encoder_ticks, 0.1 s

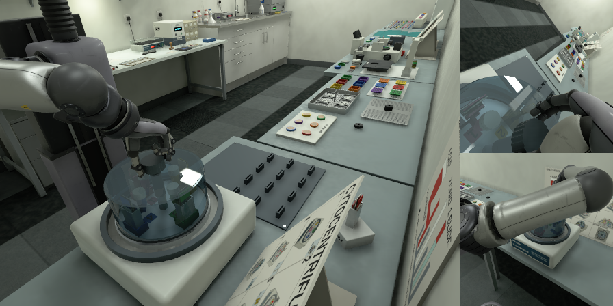R joints 123 51 57 97 -38 -62 -65, 471 -105 212, 0 0 -100, -5 100 0, 52, tips 14 7 105, 19 71 105, 6 71 105, -8 34 55. Torso joints 722. Base. Camera 853 -355 489, -52 67 -52, 81 59 -5
3445,2623,2696,3148,1621,1341,1312,52,14,7,105,19,71,105,6,71,105,-8,34,55,722,0,0,2048

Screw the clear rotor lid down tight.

3343,2504,2783,2969,1669,1071,968,51,13,7,105,19,71,105,6,71,105,-8,34,55,722,0,0,2048
